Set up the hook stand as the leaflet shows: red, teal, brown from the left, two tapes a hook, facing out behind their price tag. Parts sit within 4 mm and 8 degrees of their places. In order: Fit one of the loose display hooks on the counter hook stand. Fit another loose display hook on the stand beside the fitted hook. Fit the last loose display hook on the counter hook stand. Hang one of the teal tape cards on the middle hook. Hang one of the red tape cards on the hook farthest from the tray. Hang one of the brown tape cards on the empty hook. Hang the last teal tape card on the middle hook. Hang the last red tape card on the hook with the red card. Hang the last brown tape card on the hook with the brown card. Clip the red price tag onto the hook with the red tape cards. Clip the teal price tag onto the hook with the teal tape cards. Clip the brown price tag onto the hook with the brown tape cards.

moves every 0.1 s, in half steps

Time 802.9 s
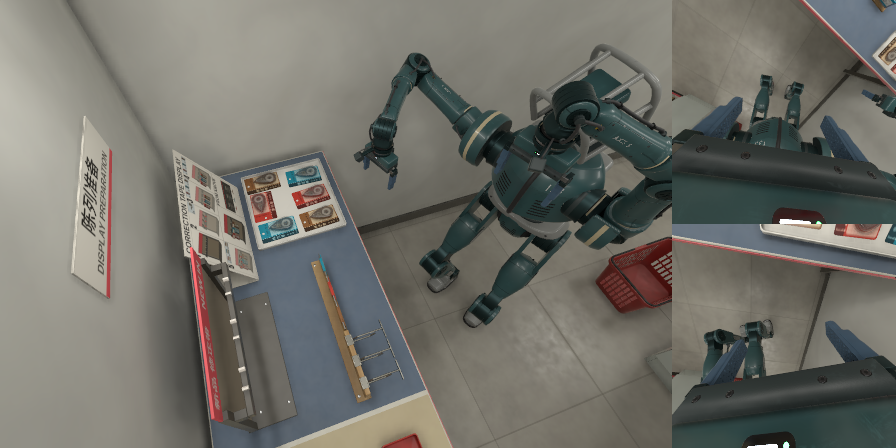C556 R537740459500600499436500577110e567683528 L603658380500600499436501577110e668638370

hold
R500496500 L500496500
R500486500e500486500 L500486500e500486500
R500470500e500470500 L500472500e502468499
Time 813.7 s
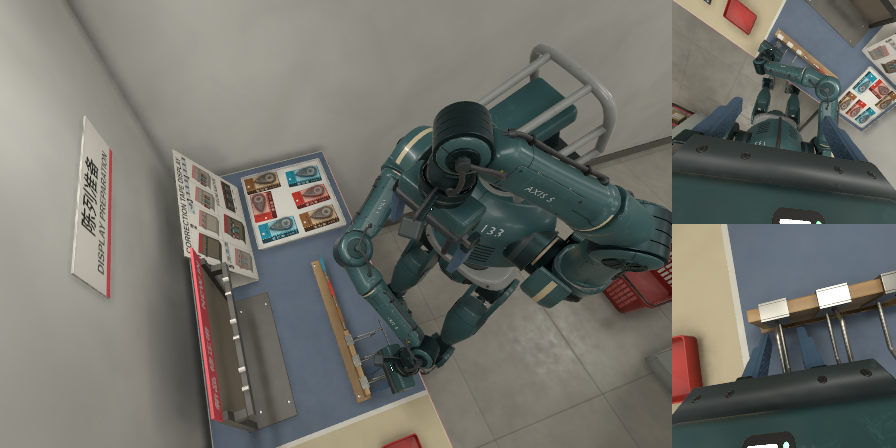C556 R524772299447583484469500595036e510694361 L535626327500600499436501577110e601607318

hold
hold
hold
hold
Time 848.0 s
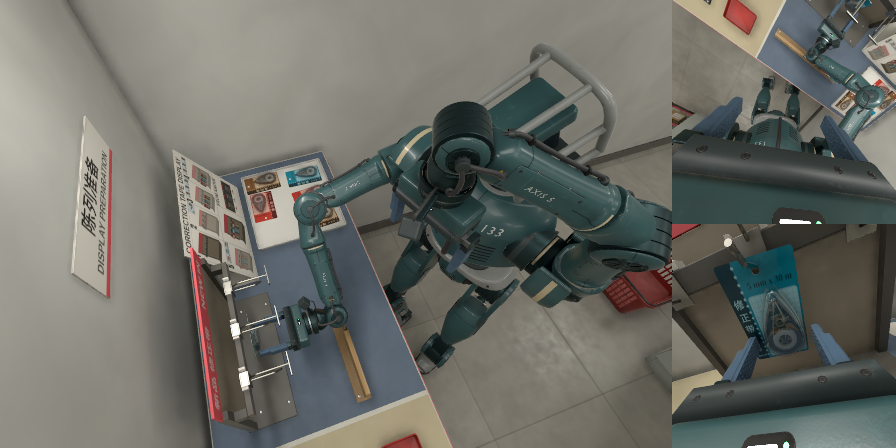C556 R446742321405499470470510595072e483696395 L535626327500600499436501577110e601607318

R512498505
R531492511
R540488517504496498500
R537484524512492494500e483470524
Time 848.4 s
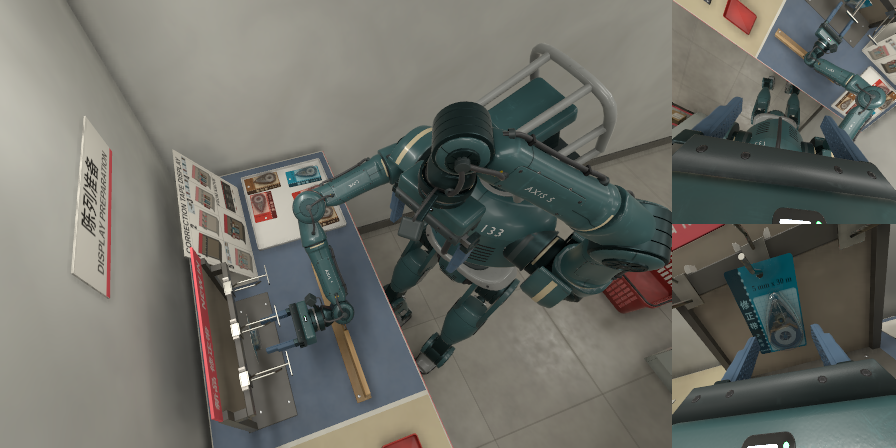C556 R452740323405500468469510594072e482695396 L535626327500600500436501577110e601607317

R528480542519486488500e474464554
R517476563523484484500e466458592
R504472581527482482500e468448618
R496472592527482482500e478452642
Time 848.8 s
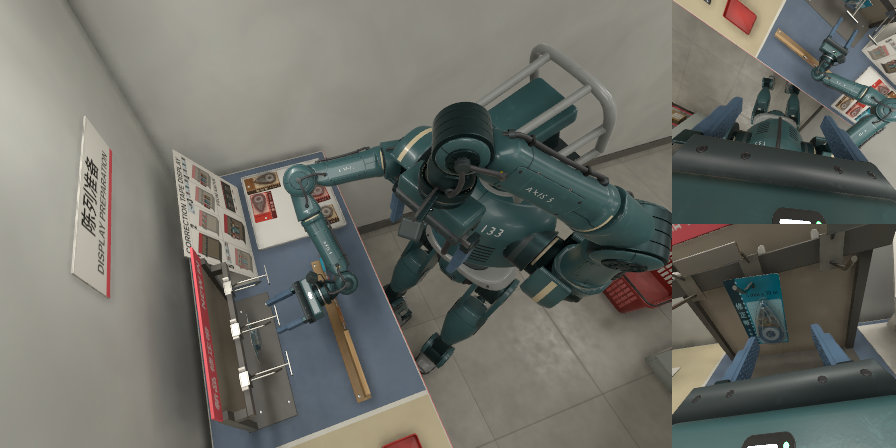C556 R456735336410517459458498591072e476685414 L535626327500600500436501577110e601607318

R493476596528482484500e495460651
R489478600528480484500e515470665
R486482599528480484500e534478667
R483488594526480484500e552490658
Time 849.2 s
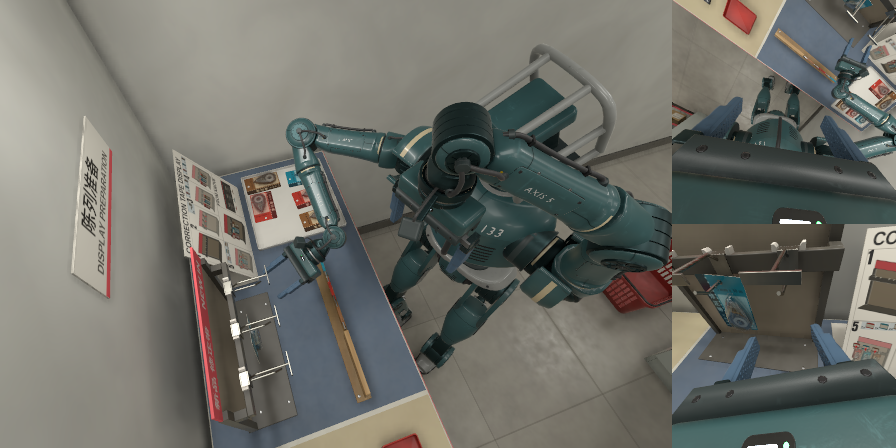C556 R455731355419535453446488583072e479678450 L535626327500600500436501577110e601607318

R480494591526480484500
R478500592527478486500
R479506590527476486500
R477512586527476486500
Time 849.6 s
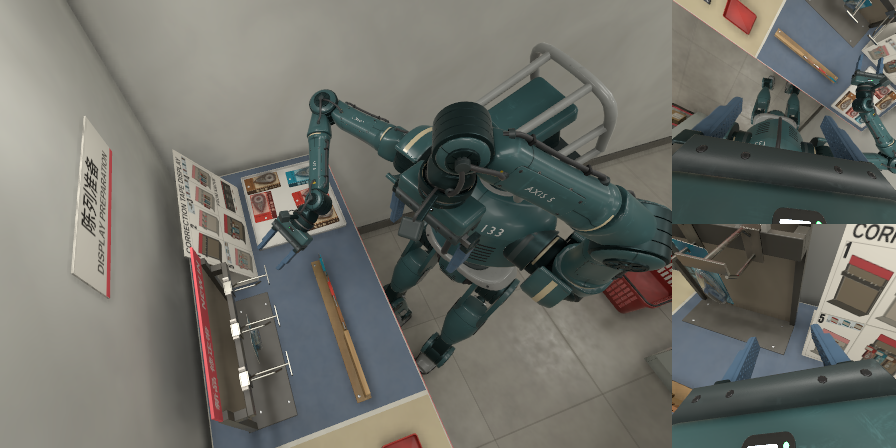C556 R450730378435556449429479568072e495679477 L535626327500600500436501577110e601607317

R474516585528476488500
R474520585528476488500
R474524585526476489500e547518534
R474528585526474489500
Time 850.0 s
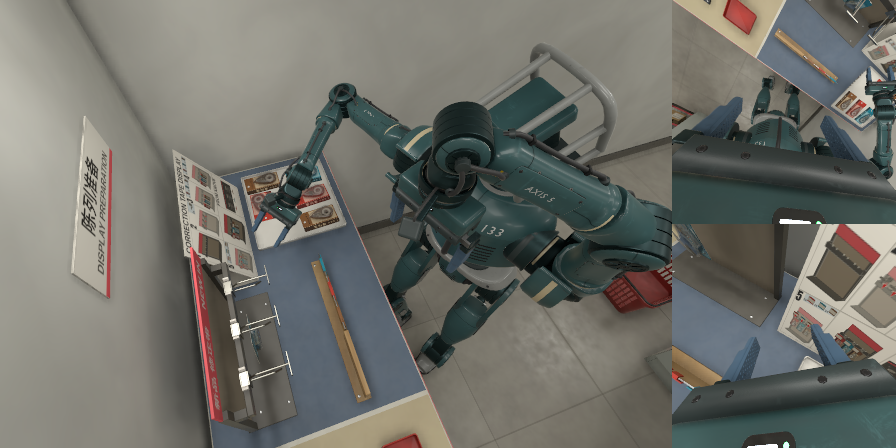C556 R445734396449571451417475550072e508682488 L535626327500600500436501577110e601607317

R472532586528474488500
R472536589528474488500
R472538591526474489500
R472542593526474489500
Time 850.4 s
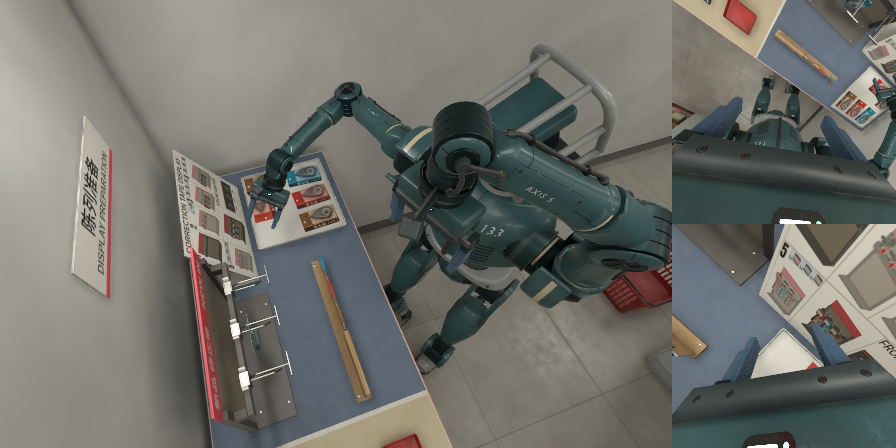C556 R439741416465583457407475528072e511683490 L535626327500600499436501577110e601607318

R468542595528474488500
R468544595528474488500
R468544595526474489500
R470546594526476489500
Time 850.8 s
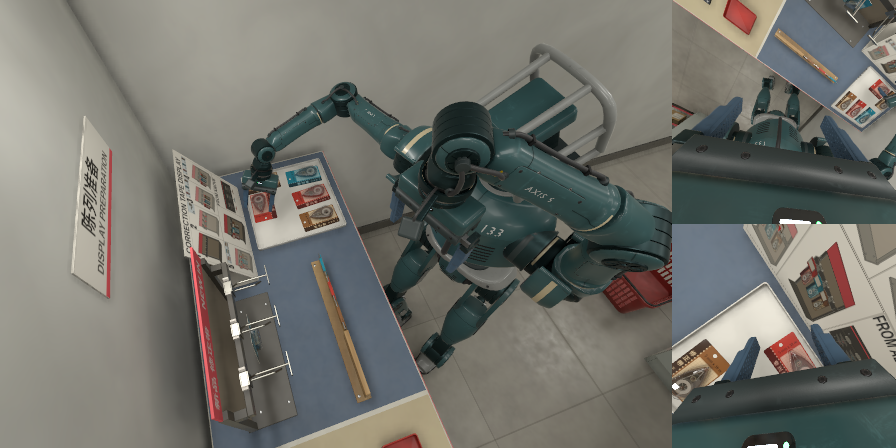C556 R432751437480593469402481505072e507681487 L535626327500600499436501577110e601607318

R470544590529476490500
R472542586529476490500
R476538575528476488500
R483532563528478488500
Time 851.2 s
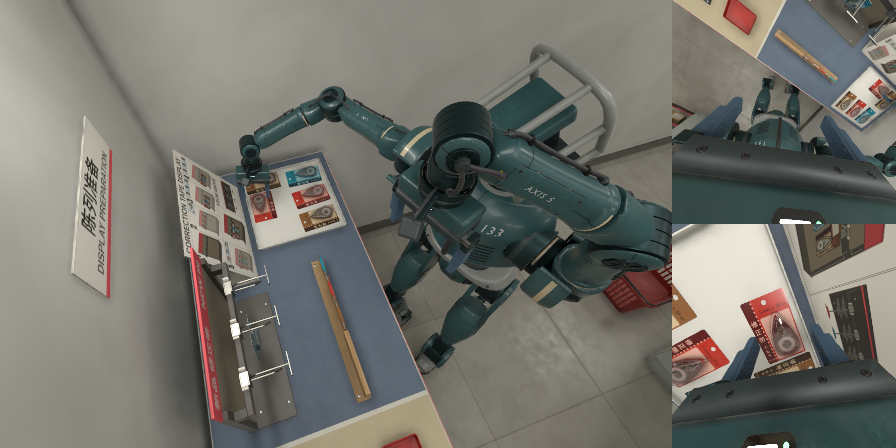C556 R426759454491598483402489486072e498680480 L535626327500600499436501577110e601607318

R487524545524480490500
R493514526519486493500
R497506513512492496500
R500502504506496499500
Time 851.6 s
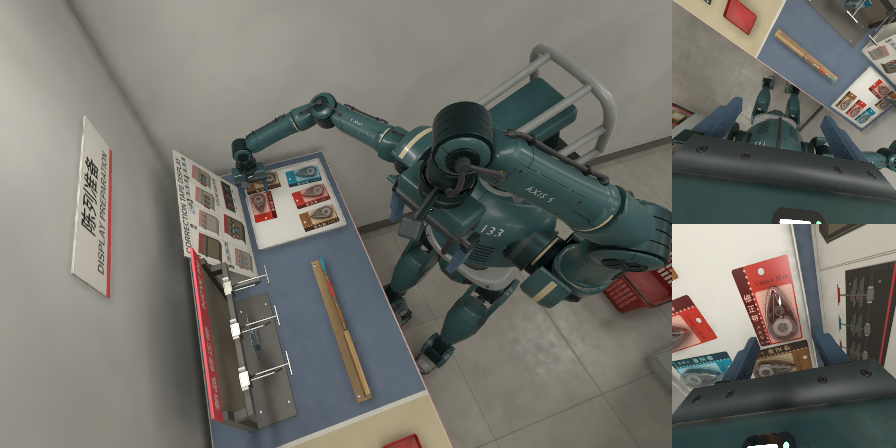C556 R424764462500600499404500472072e493681474 L535626327500600499436501577110e601607318

hold
hold
R500500500
hold
hold
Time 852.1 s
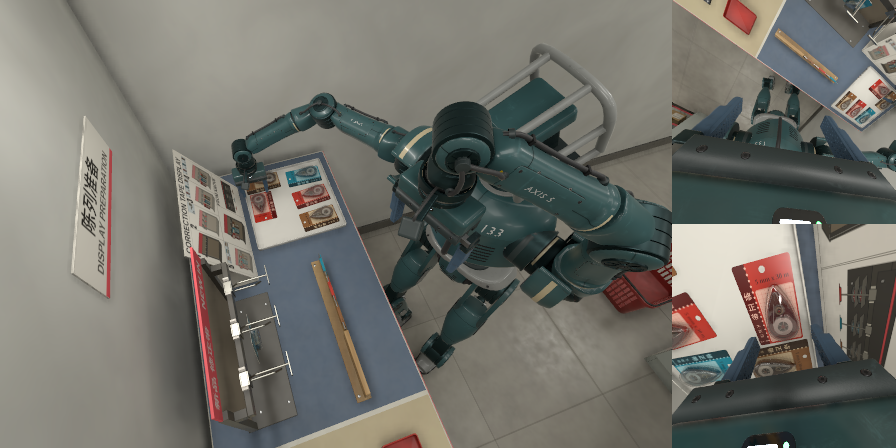C556 R424764462500600500404500472072e493681474 L535626327500600499436501577110e601607318

R502516499498500501497
R502532499
R503542501498502501497
R502542499
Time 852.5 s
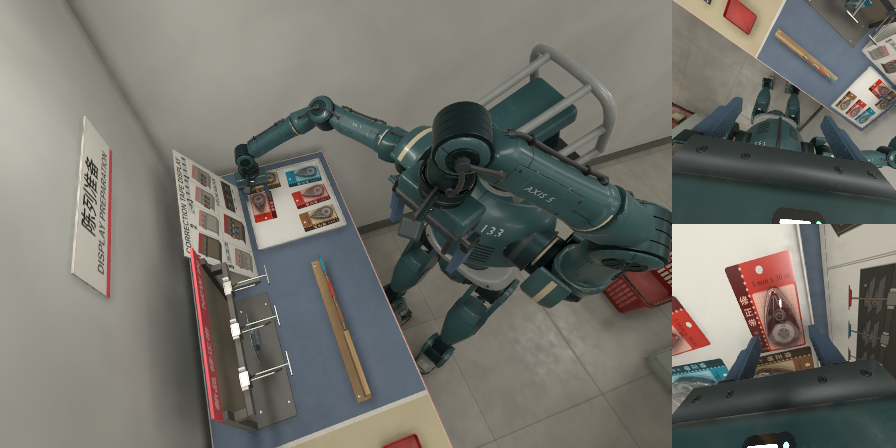C556 R425770462500600499404499472066e492682473 L535626327500600499436501577110e601607318

R502538499499500503497
R500532500
R501518502500500500500
hold
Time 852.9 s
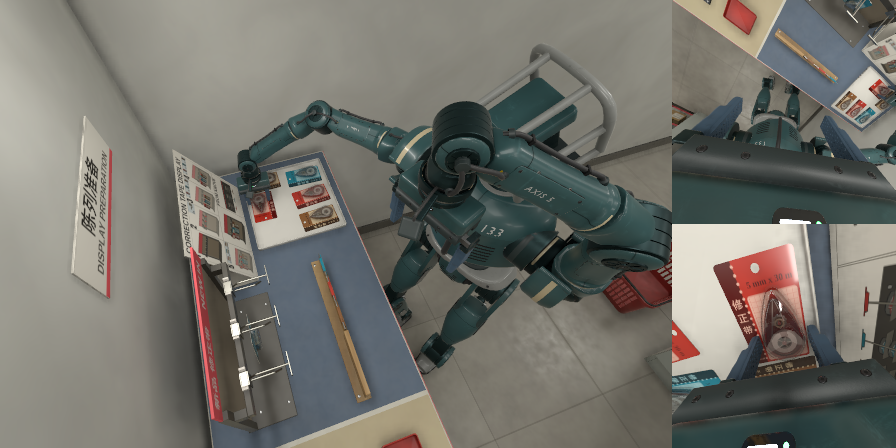C556 R425776462499600499404498472063e490684471 L535626327500600499436501577110e601607318

hold
R499498498500500500497
hold
R500500500500500500497
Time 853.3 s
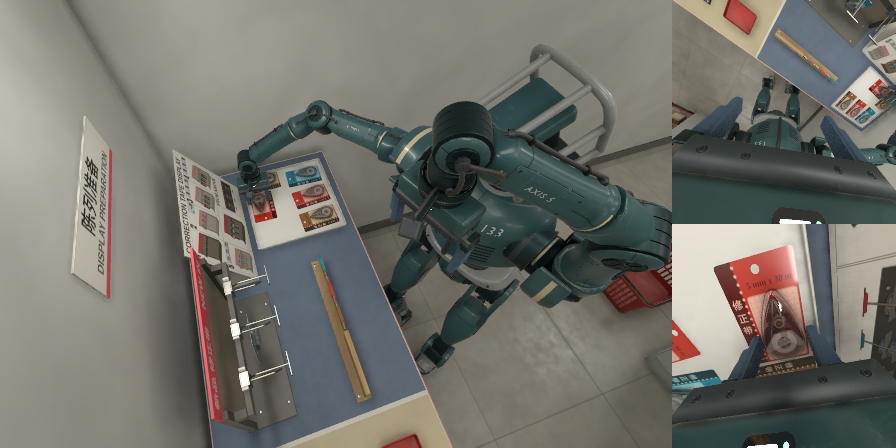C556 R425776462499600499404499472057e490684470 L535626327500600499436501577110e601607318

hold
R500500500500500500497
hold
R500500500500500500497
hold
R500498500500500500497
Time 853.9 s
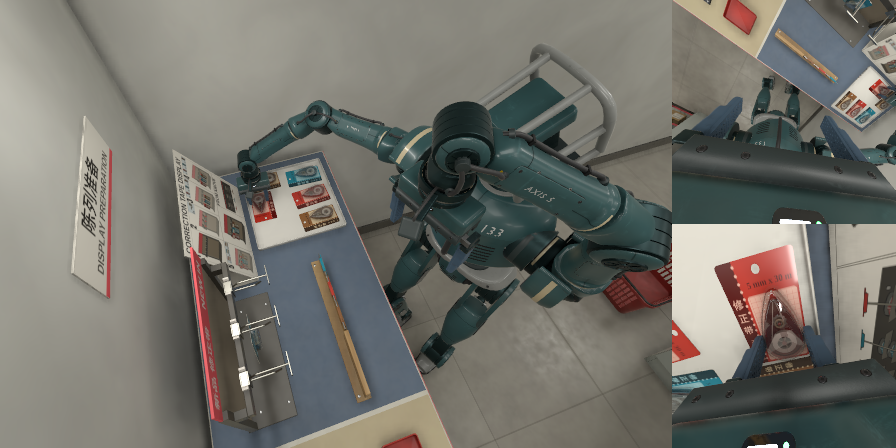C556 R425776462499600499404499472053e490684470 L535626327500600499436501577110e601607318

R501486497498502501497
R502472490495506503500
R509462469487514505497
R518458443480522508500
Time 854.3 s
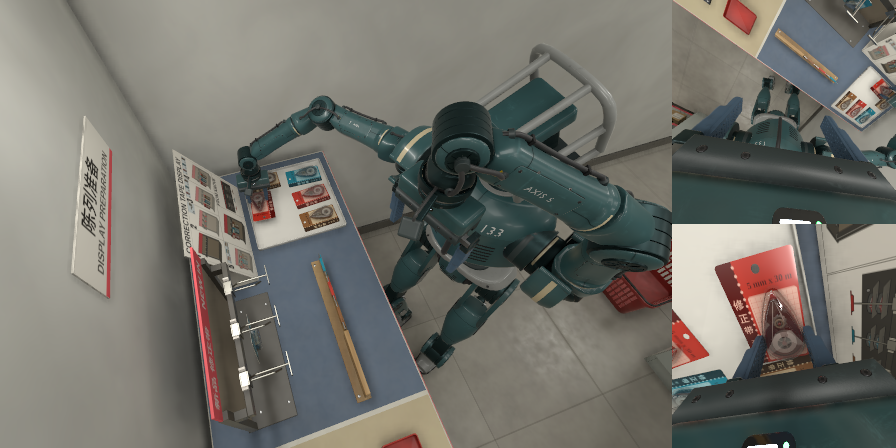C556 R426771459497600494403495478052e493682475 L535626327500600499436501577110e601607318

R528460423476524510500
R536462407476524510500
R539468401478524509500
R543472399478522509500
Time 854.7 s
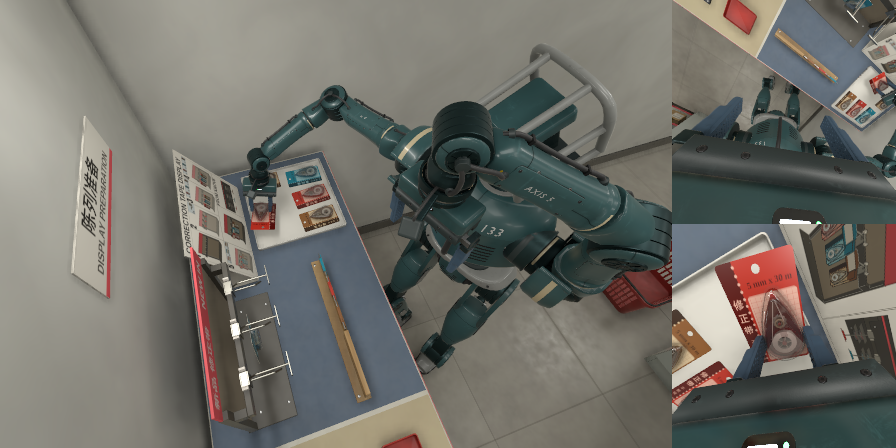C556 R433763440486597479401485497052e502680483 L535626327500600499436501577110e601607318

R545476400478522509500
R545478400477522507500
R545480400477522507500
R548482401478522509500
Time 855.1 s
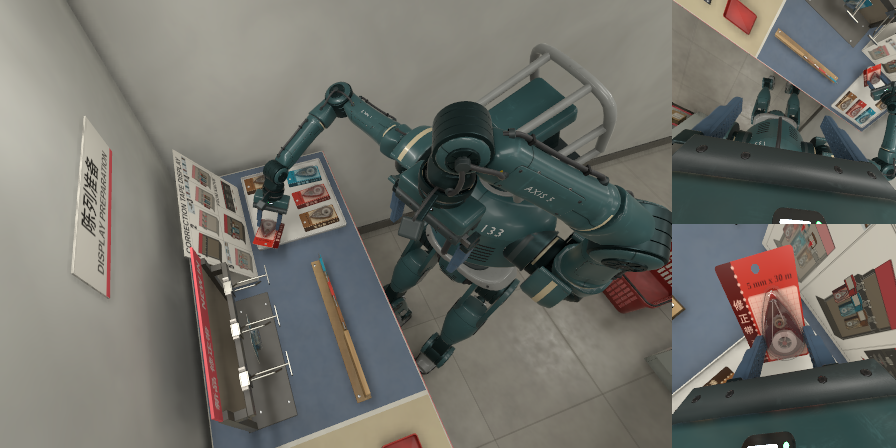C556 R442758418475591466404480517052e505680486 L535626327500600499436501577110e601607318

R548484401476522510500
R546484402476522510500
R548486401478522509500
R546486402479524511500
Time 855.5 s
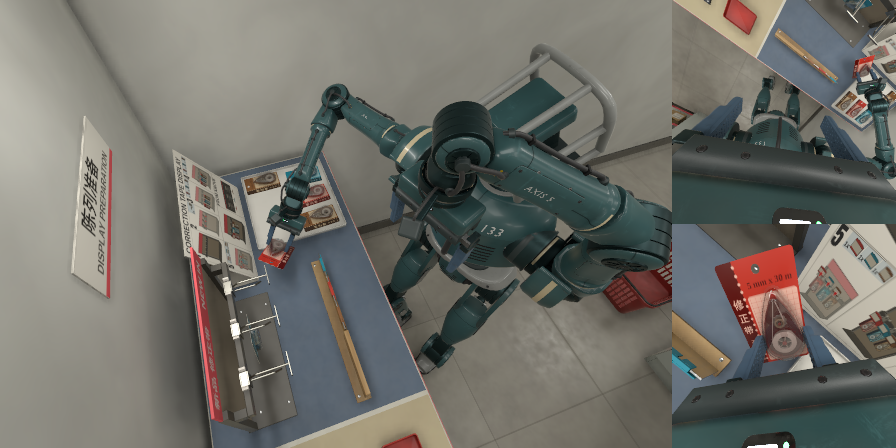C556 R453754396462582457410476535052e501680483 L535626327500600499436501577110e601607318

R544486403477524512500
R542484402476522510500e443506437 Le500500500
R540484403476522510500e436504418
R539484401475522513500e436518402
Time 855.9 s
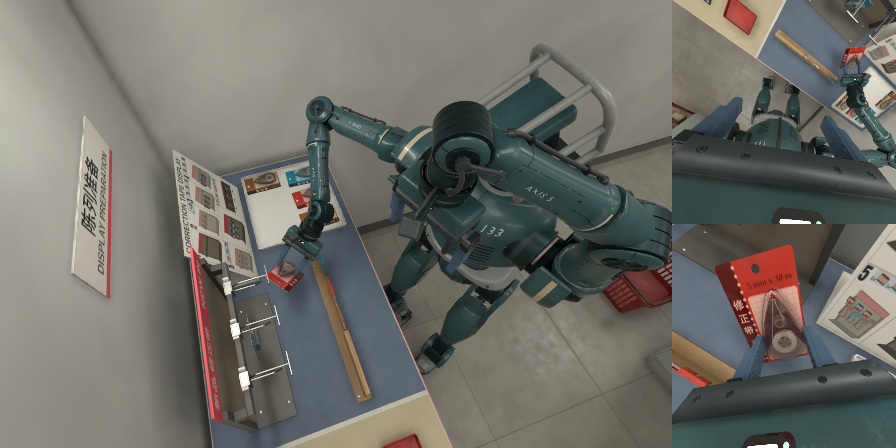C556 R461752377449572453418476552052e489682469 L535626327500600499436501577110e601607318

R541488400476522510500e442534388
R538484399476524510500e448536378
R536484400476524510500
R535486401478522509500
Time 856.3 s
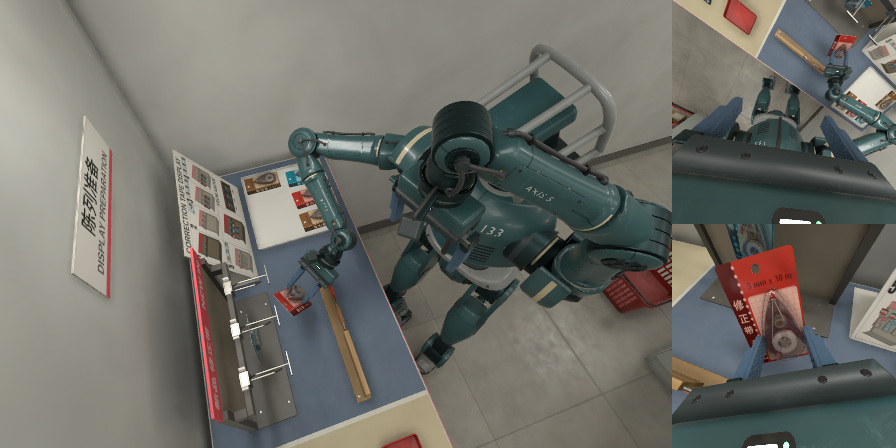C556 R470748353434557451432481571052e478690443 L535626327500600499436501577110e601607318

R534486399478522509500
R531484399478522509500e506544364
R530484397478520509500e519536366
R527484396478520509500e532538375
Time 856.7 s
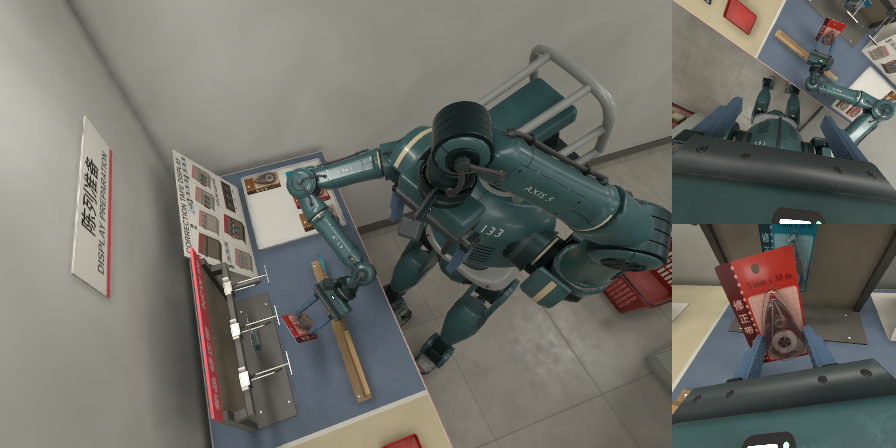C556 R477745330422544455446489583052e478700414 L535626327500600499436501577110e600607318

R522484399478522509500e543536383
R518484400476524510500e552530388
R511484409476524510500e555524402
R506486425476522510500e554520421
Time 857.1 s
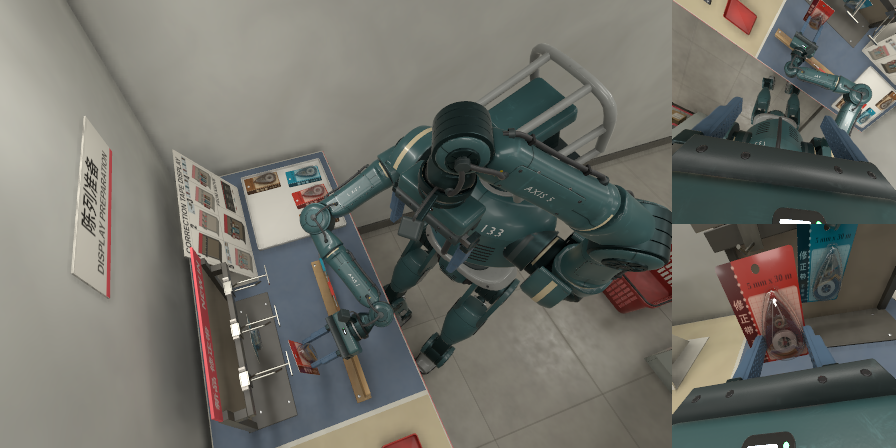C556 R481741309412530464462502593052e489707389 L535626327500600499436501577110e601607318

R500490453480518508500
R496494479488512506500
R495496494493506504500
hold
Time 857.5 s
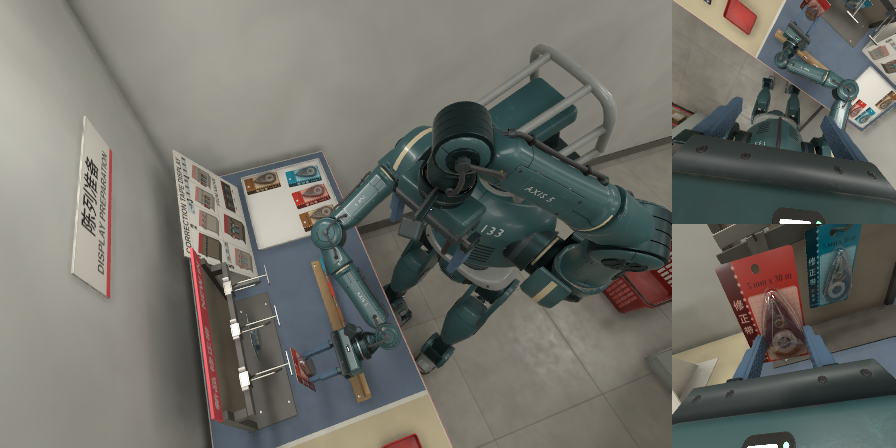C556 R480740302407522470472510595052e495709381 L535626327500600499436501577110e601607318

hold
hold
hold
R490494498
R479490495500498500500
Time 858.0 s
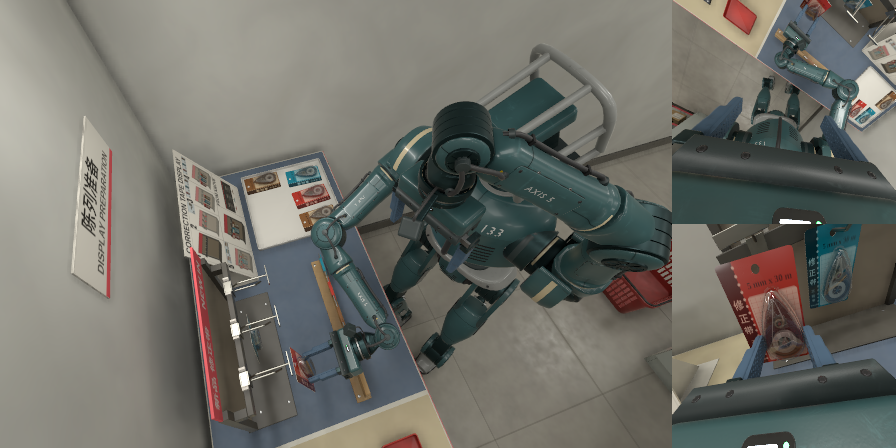C556 R480740302407522470472511595052e495709382 L535626327500600499436501577110e601607318

R473488491
R475492490
R480498492
R486504494
